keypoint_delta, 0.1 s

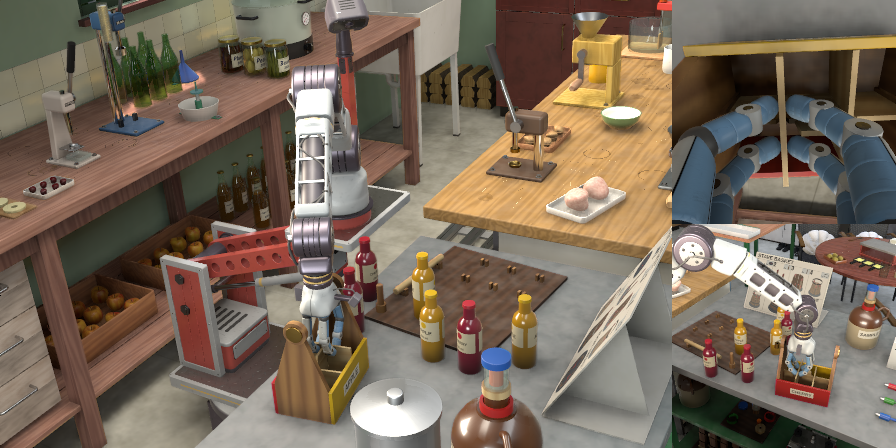R -106 1017 1500, 1 100 -1, -39 0 -92, 4, tips 18 -11 147, 18 9 147, -18 10 146, -18 -11 146. Base. Camera 1110, -4 44 90, 100 8 0

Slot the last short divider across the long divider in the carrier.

R503454487509500512495500485t500492500i500510499m500508500r500492500 B500500500
